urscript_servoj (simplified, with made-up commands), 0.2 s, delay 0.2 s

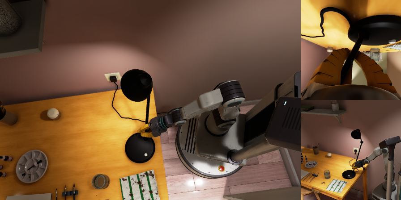R joints -24 5 135 -15 -23, 481 185 819, 75 33 -57, -58 75 -33, 1. Torso joints 207. Camera 304 413 1910, 14 -36 -92, -97 -23 -6
servoj([-0.4133, 0.0821, 2.3542, -0.2559, -0.4090])
rq_move(253)
set_torso([0.207])

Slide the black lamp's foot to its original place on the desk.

servoj([-0.4307, 0.0938, 2.3395, -0.2528, -0.4095])
